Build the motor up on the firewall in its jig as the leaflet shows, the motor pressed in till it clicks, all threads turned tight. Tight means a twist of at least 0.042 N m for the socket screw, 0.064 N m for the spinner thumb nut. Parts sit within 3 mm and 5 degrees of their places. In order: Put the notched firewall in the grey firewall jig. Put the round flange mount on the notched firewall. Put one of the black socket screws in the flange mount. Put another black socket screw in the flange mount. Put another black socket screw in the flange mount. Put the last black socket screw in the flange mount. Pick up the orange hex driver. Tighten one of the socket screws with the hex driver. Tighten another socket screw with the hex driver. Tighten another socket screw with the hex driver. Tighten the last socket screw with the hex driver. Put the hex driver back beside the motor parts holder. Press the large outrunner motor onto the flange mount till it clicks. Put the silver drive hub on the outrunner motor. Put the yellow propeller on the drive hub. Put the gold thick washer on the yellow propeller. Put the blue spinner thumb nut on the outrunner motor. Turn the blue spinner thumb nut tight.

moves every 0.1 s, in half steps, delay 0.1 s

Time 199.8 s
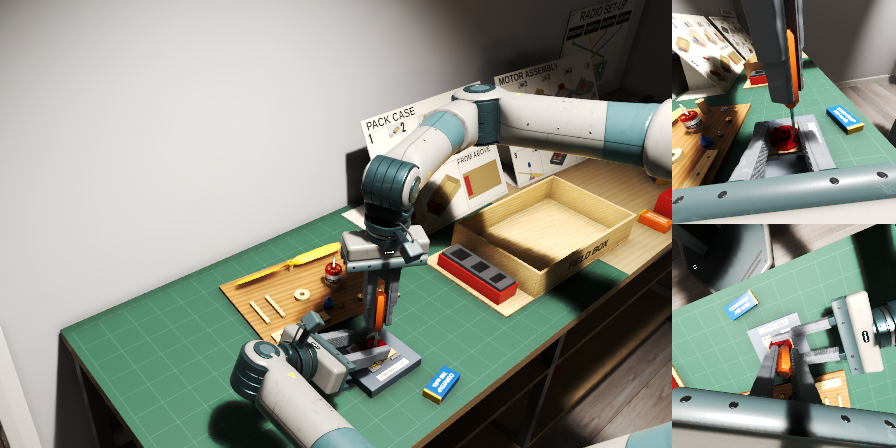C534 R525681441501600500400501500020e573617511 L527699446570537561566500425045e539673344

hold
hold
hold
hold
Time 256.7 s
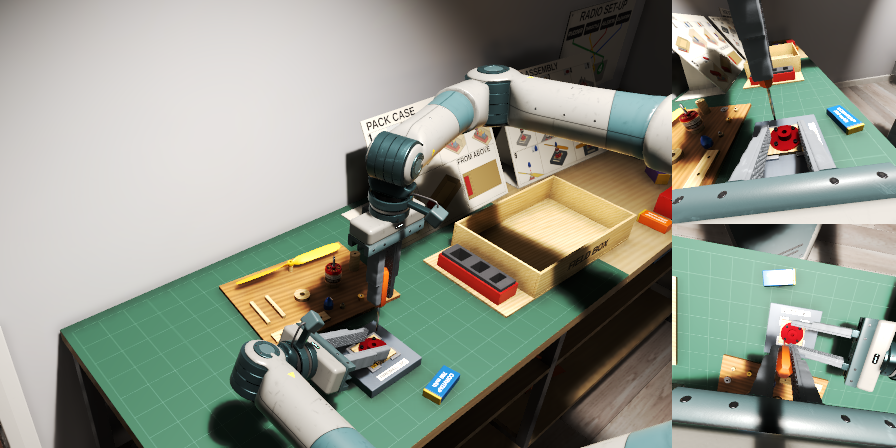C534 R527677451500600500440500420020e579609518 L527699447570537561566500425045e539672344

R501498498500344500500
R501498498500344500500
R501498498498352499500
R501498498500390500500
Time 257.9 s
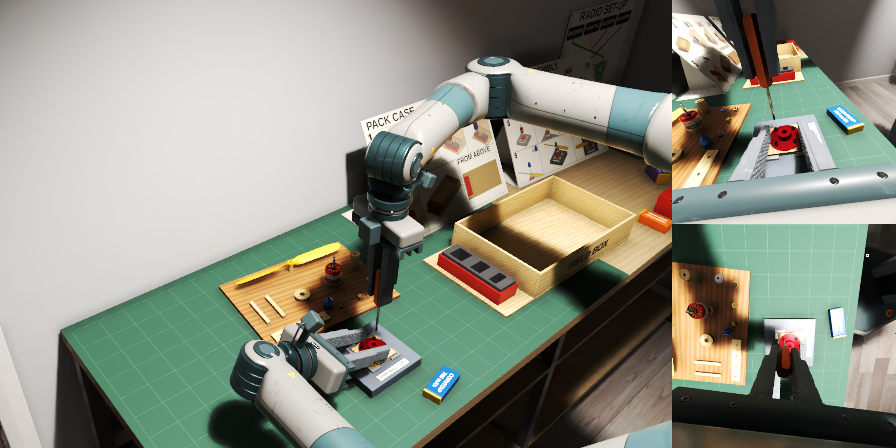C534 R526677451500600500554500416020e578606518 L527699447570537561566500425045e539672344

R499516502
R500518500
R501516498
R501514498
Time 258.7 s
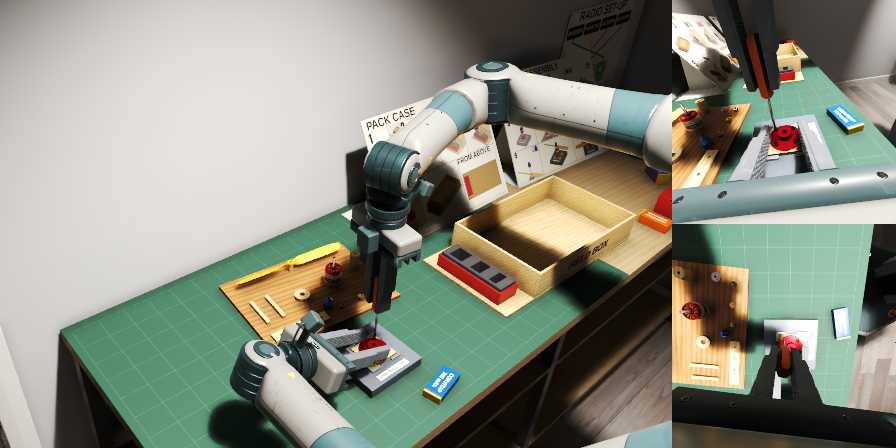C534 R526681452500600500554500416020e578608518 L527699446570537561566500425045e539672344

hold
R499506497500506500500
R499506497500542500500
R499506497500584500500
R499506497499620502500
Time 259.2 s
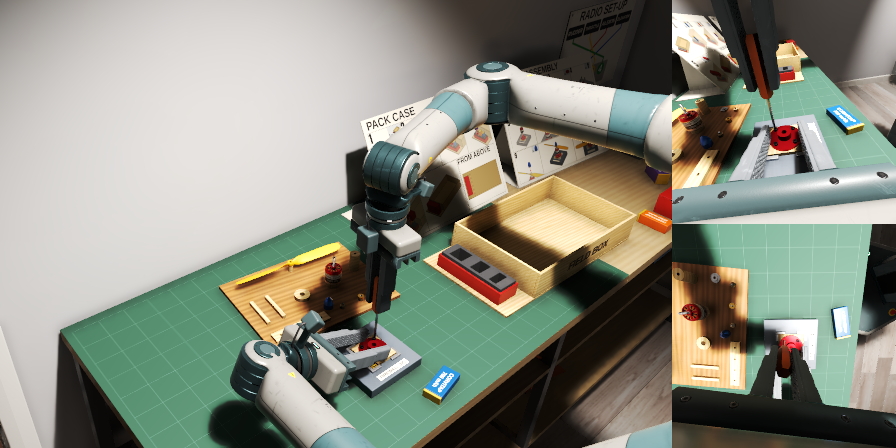C534 R526681452501600500540500408020e578609518 L527699446570537561566500425045e539672345

R499506497499636502500e504518501
R499506497501644503500
R499506497501646503500
R499506497502648501500
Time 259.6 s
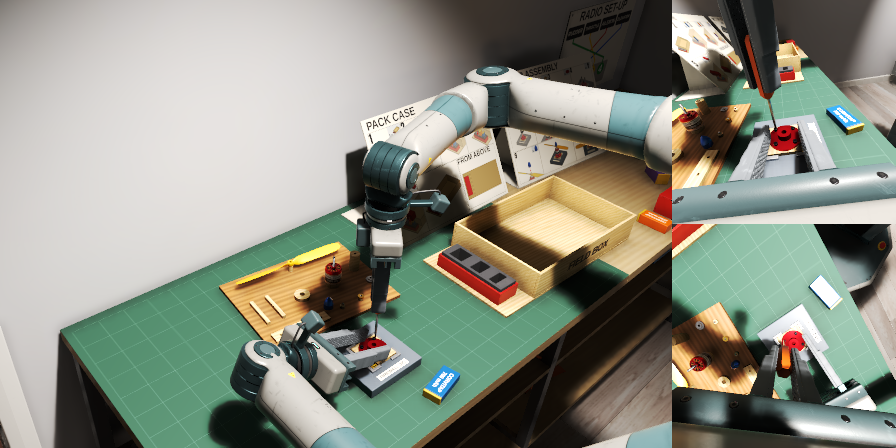C534 R526681451501600500469500405020e578611517 L527699446570537561566500425045e539672345

R501506498502646501500
R500506500500646500500
R500506500501646503500
R500506500501648503500
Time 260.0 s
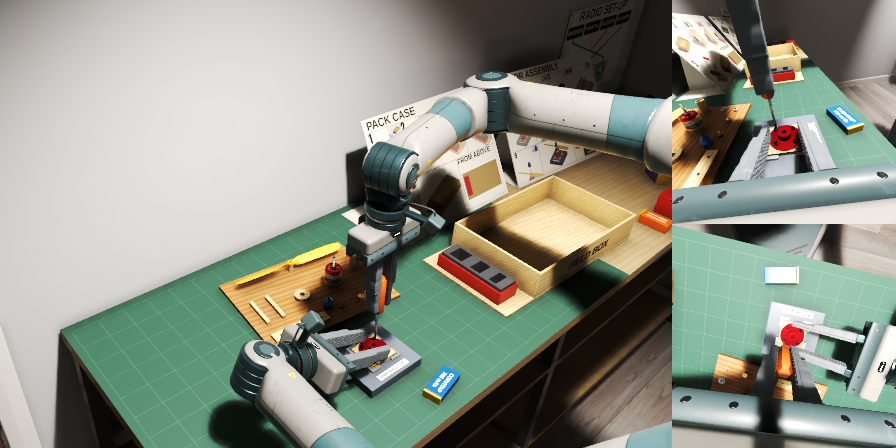C534 R526681451501600500417501444020e579614517 L527699446570537561566500425045e539672344

R500506500502640501500e502518497
R500506500502606501500
hold
hold
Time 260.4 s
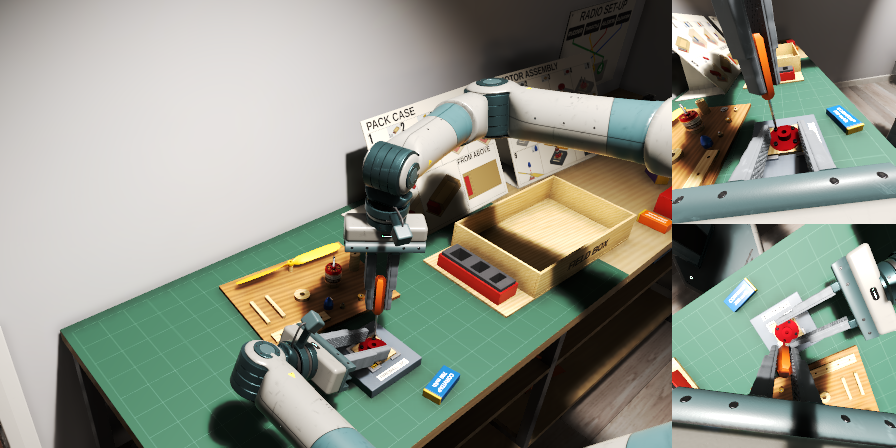C534 R526681451501600499400501509020e579616517 L527699446570537561566500425045e539672344

hold
hold
hold
hold
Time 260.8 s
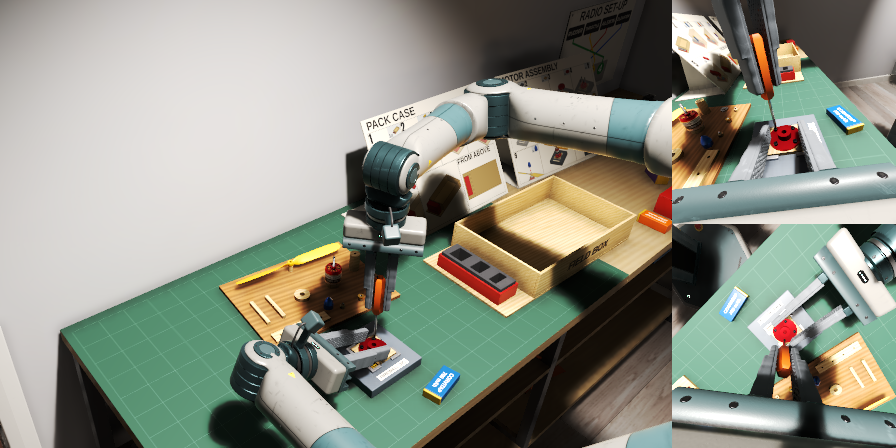C534 R526681451501600500401501516020e579616517 L527699446570537561566500425045e539672345

hold
R500506500502486501500
R500506500502472501500
R500504500502472501500
R501498498
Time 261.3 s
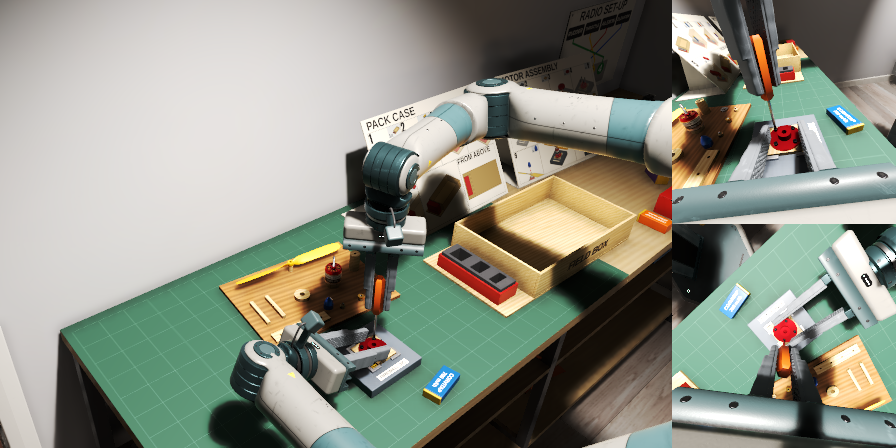C534 R526682451501600500400501506020e579616517 L527699446570537561566500425045e539672345

R501490498
R501482498
R501472498
R503466499500496500500
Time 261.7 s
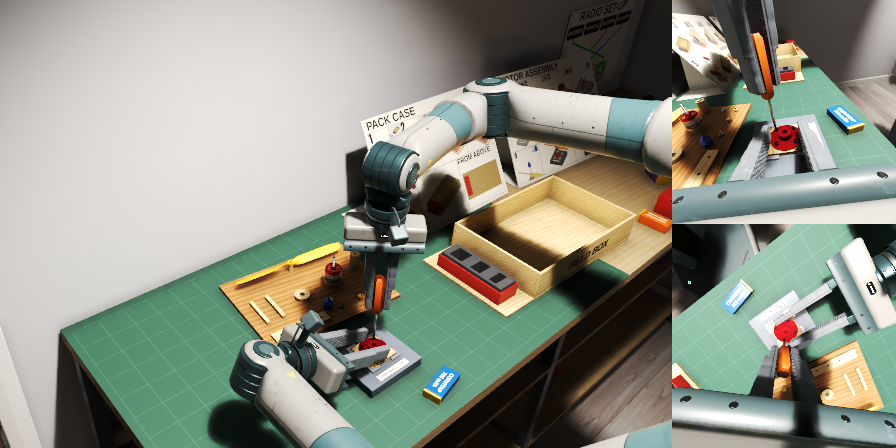C534 R526680451500600500400500503020e579615517 L527699447570537561566500425045e539672344

R504474498500484500500
R506484499500462500500
R507494497500426500500
R506496499500392500500
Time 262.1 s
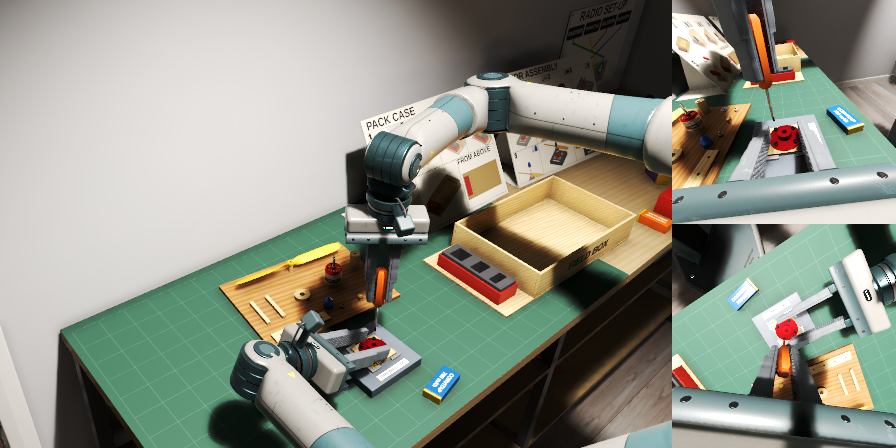C534 R526677451500600500401500487020e579613518 L527699447570537561566500425045e539672344

R504498498498368499500
R501498498498356499500
R501498498498350499500
R501498498499348502500
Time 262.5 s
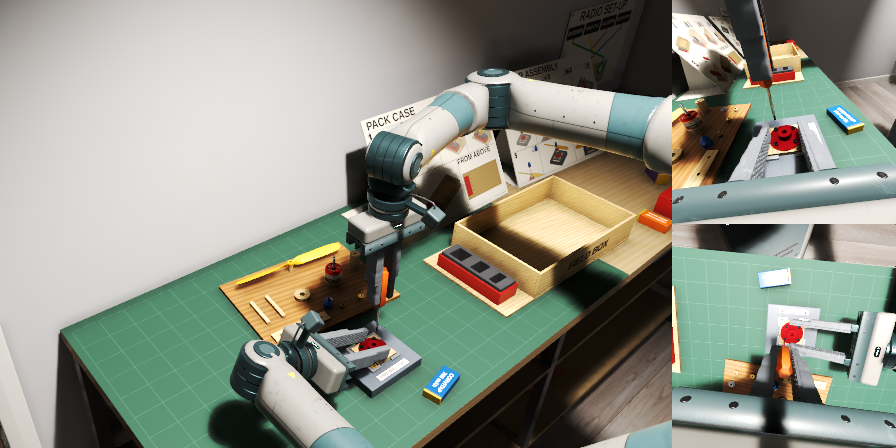C534 R526677451501600500442500419020e579611518 L527699447570537561566500425045e539672344

R501498498499348502500
R501498498499348502500
R501498498500348500500e496484499
R501498498500354500500
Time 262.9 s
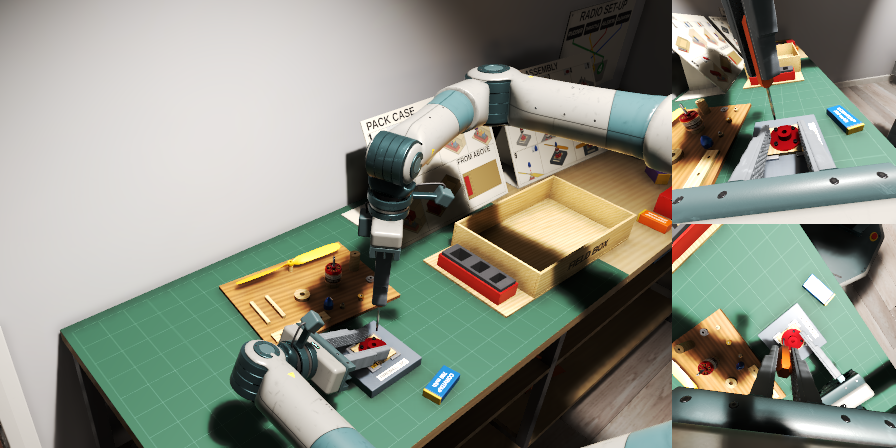C534 R527677451501600499508499400020e579609518 L527699447570537561566500425045e539672344

R501498498500392500500
R501498498500436500500
hold
hold
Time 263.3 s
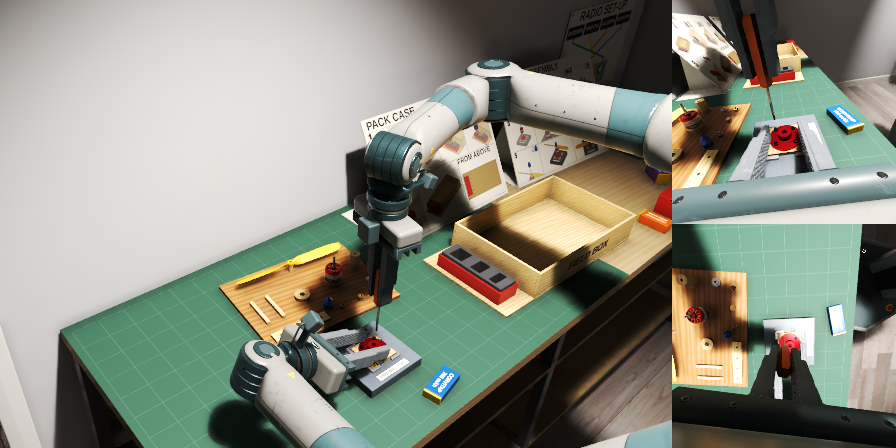C534 R526677451501600500552499415020e578607518 L527699446570537561566500425045e539672344

R501498498500496500500
hold
hold
hold
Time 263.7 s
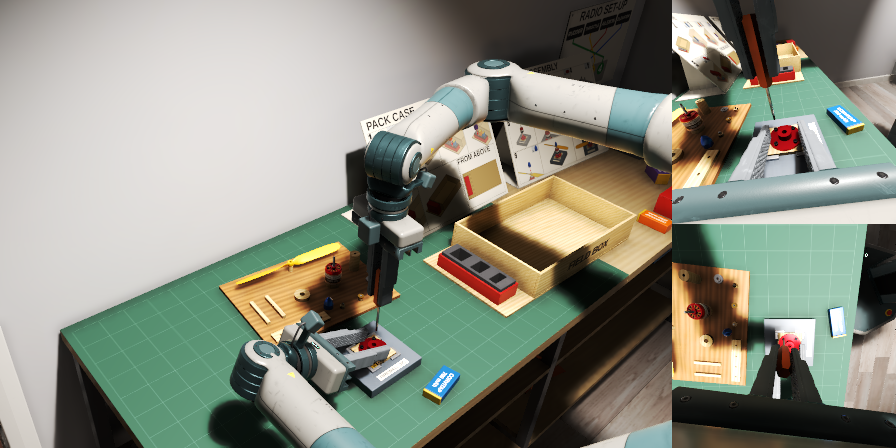C534 R526677451501600500554499416020e578607518 L527699447570537561566500425045e539672344

R500504500
R499510502
R499516502
R500518500
R501516498
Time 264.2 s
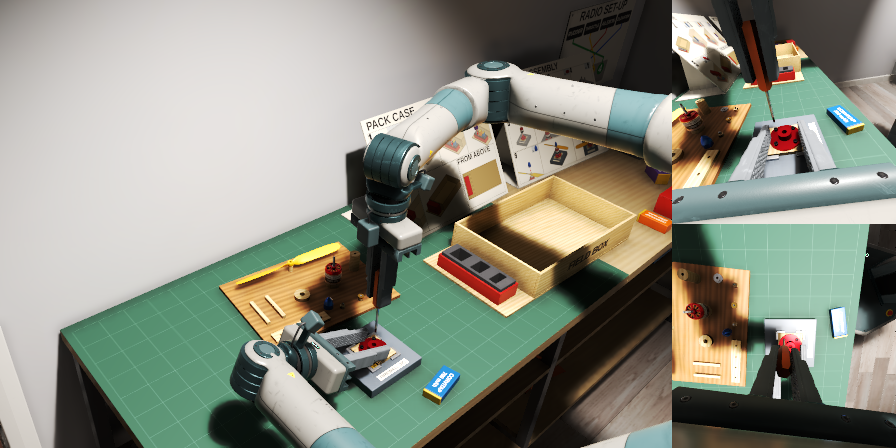C534 R526679452501600500554499416020e578608518 L527699447570537561566500425045e539672344

R501514498
R501512498
R501508498
R501506498
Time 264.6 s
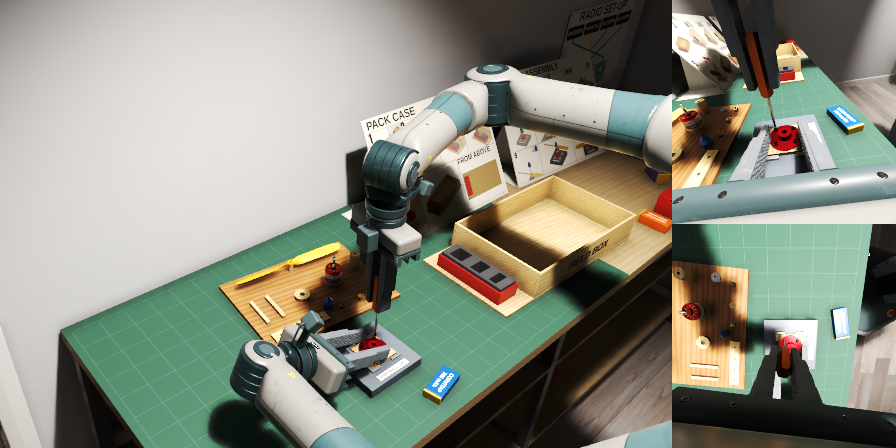C534 R526681452501600500554499416020e579610518 L527699447570537561566500425045e539672344

R501506498
R499506497
R499506497500506500500
R499506497500542500500
R499506497501584503500
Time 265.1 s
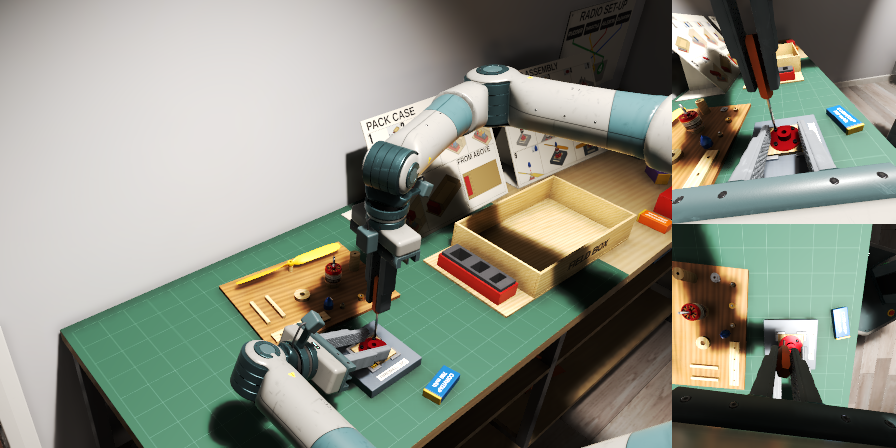C534 R526681452501600500546499411020e578610518 L527699446570537561566500425045e539672344

R499506497501620503500
R499506497501636503500
R501506498500644500500e504518501
R501506498500646500500
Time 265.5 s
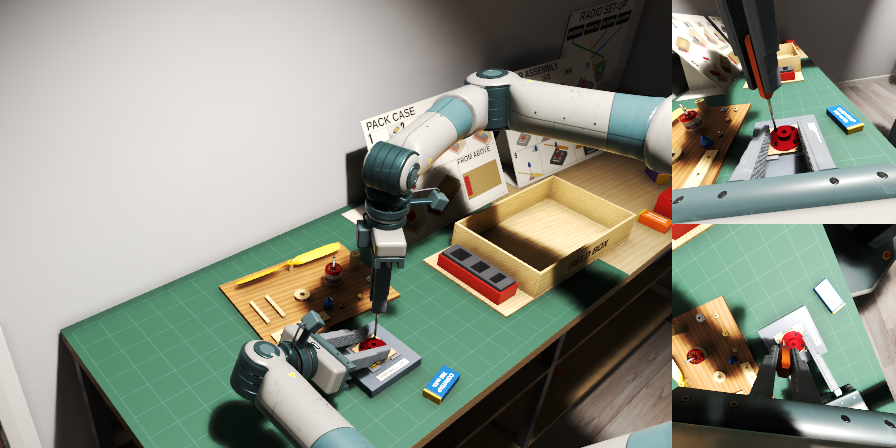C534 R526681452501600500488500401020e579612517 L527699446570537561566500425045e539672345

R501506498500646500500
R501506498502646501500
R501506498502646501500
R500506500502648501500
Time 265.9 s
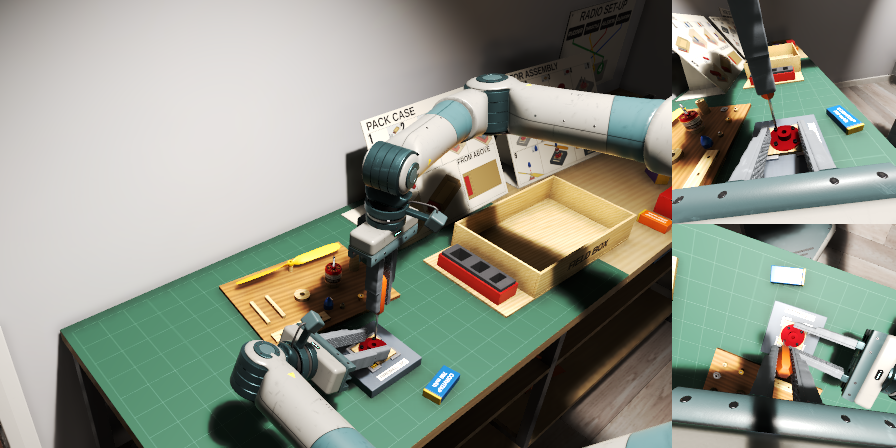C534 R526681451501600500417501445020e579615517 L527699446570537561566500425045e539672345

R500506500502648501500
R500506500502640501500
R500506500502604501500
R500506500502562501500
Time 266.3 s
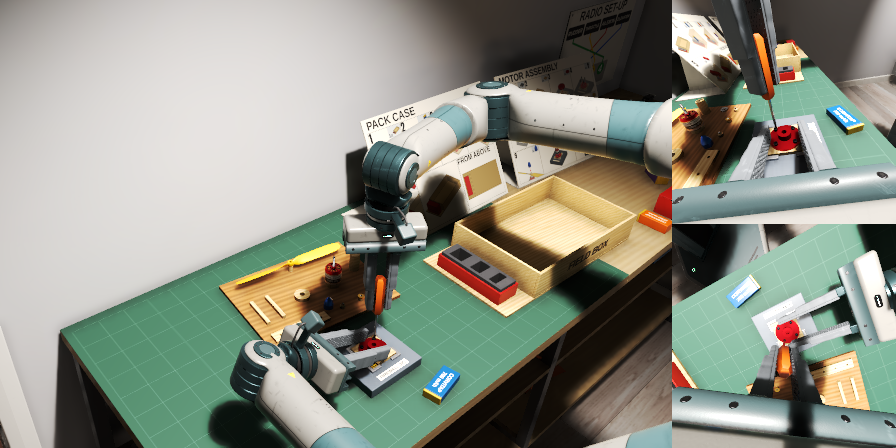C534 R526681451501600499400501504020e579618517 L527699446570537561566500425045e539672344

hold
hold
hold
hold
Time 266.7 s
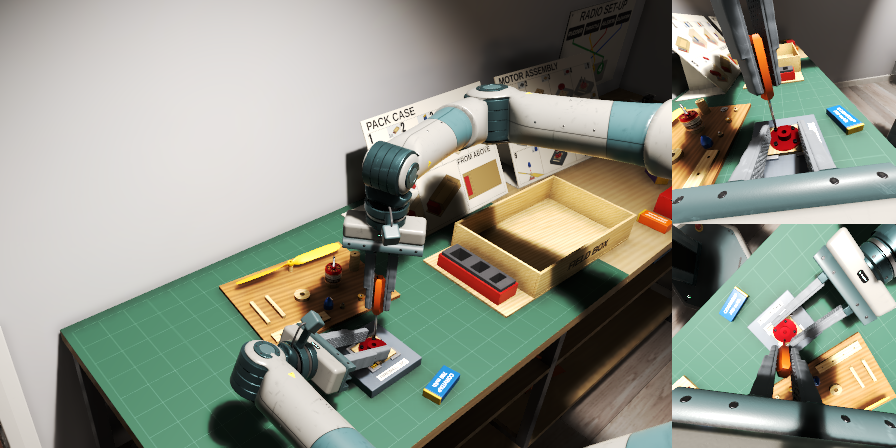C534 R526681451501600499401501516020e580618517 L527699446570537561566500425045e539672345

hold
R500506500502486501500
R501500498500472500500
R501498498500472500500
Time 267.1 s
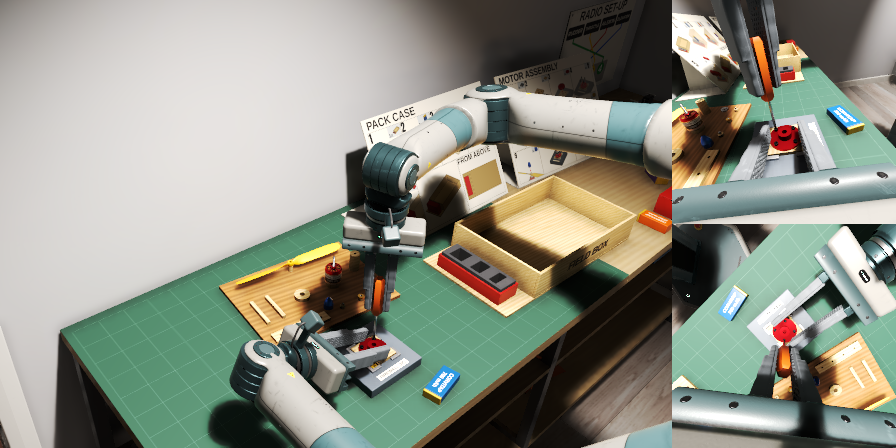C534 R526682452501600500401501511020e580618517 L527699447570537561566500425045e539672344

R501494498
R501488498
R501482498
R503472499
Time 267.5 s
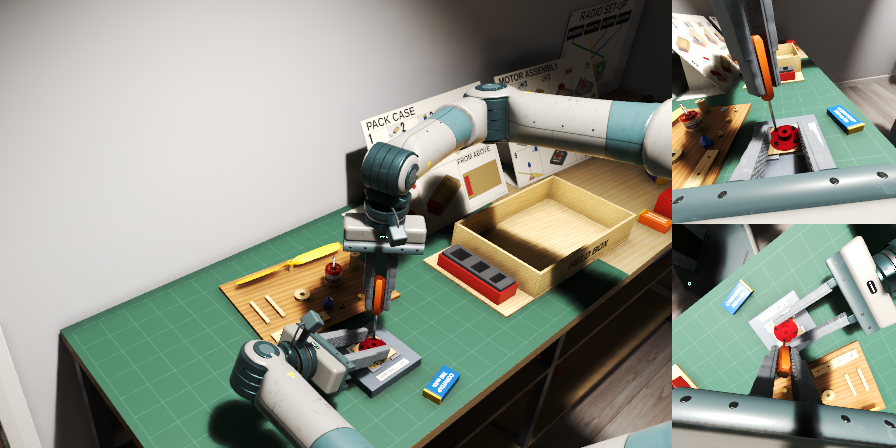C534 R526681452501600500400501503020e579618517 L527699447570537561566500425045e539673344

R503468499502496501500
R504474498500484500500
R507484497500462500500
R507492497500426500500
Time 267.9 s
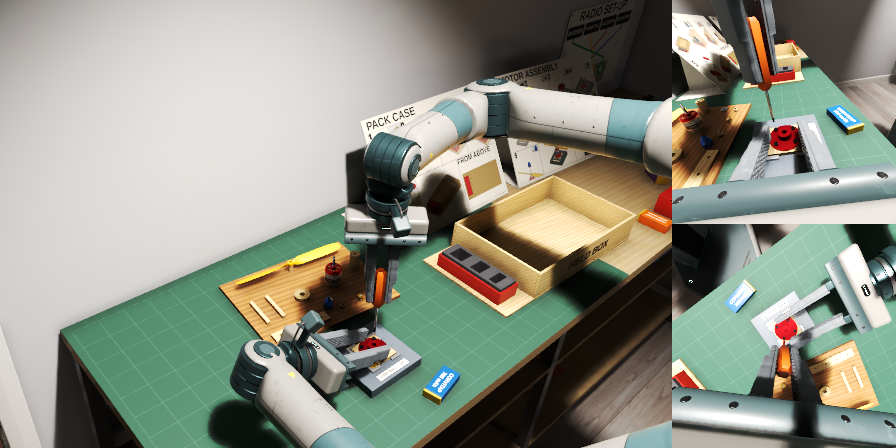C534 R526677451501600500400501493020e579615517 L527699447570537561566500425045e539673344

R506496499500392500500
R503498499499368502500e499480504
R501498498500356500500
R501498498499350502500
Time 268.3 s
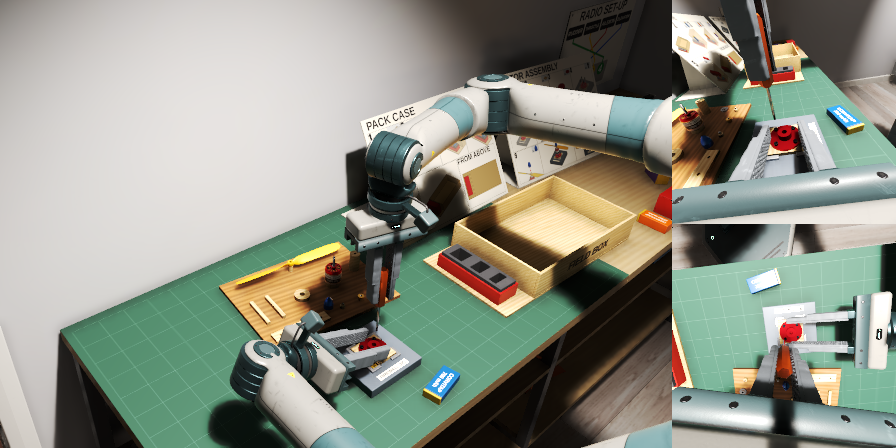C534 R527677452500600500427500432020e579613518 L527699447570537561566500425045e539673344

R502498497500348500500
R501498498500348500500
R501498498500348500500
R501498498500348500500
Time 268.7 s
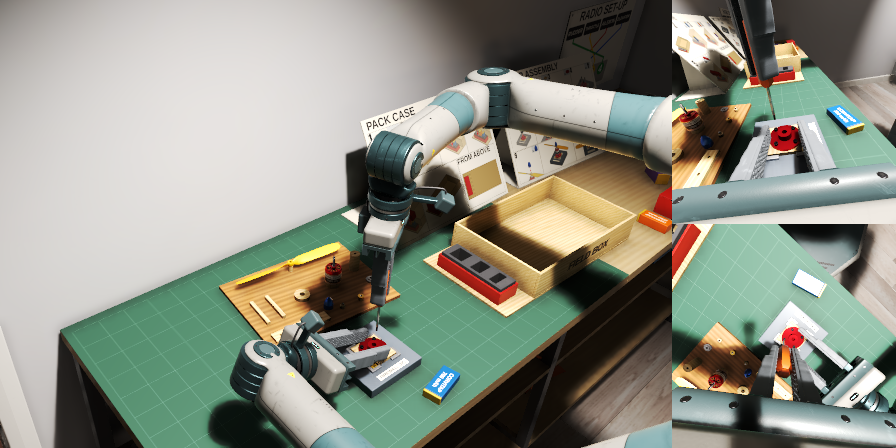C534 R527677451500600500498500400020e579610518 L527699447570537561566500425045e539673344

R501498498500356500500
R501498498500392500500
hold
hold
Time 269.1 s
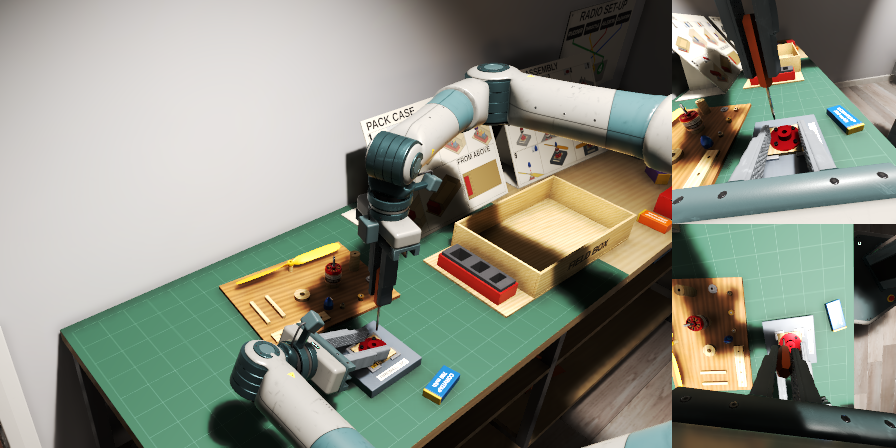C534 R527677451501600500551500414020e578609518 L527699447570537561566500425045e539673344

hold
hold
R501498498500498500500
hold
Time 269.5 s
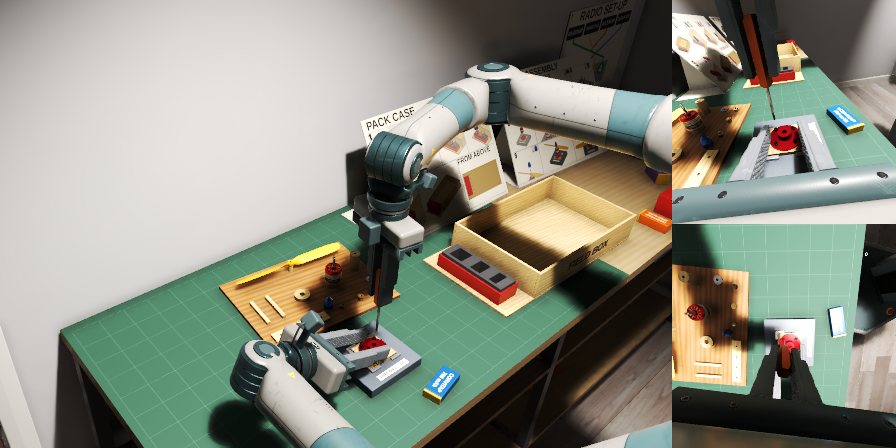C534 R527677451501600500552500415020e578609518 L527699447570537561566500425045e539673344

hold
hold
R500504500
R497510501
R498516499
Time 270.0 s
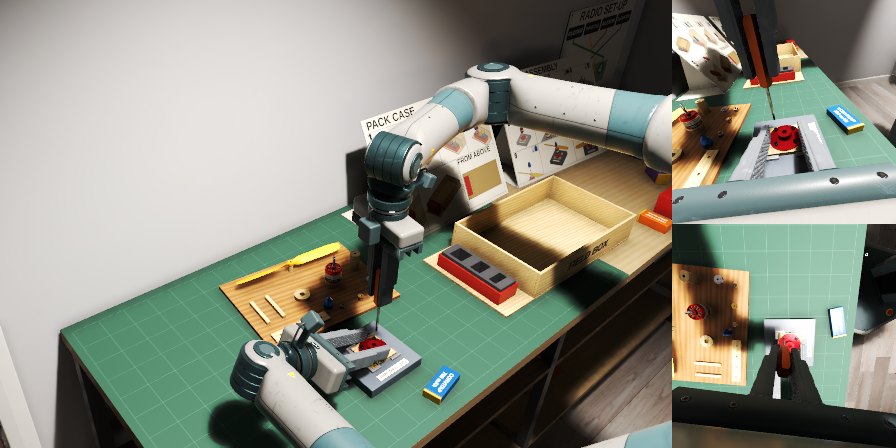C534 R526678452501600500553500415020e578609518 L527699447570537561566500425045e539673344

R500516500
R501516498
R501514498
R501512498
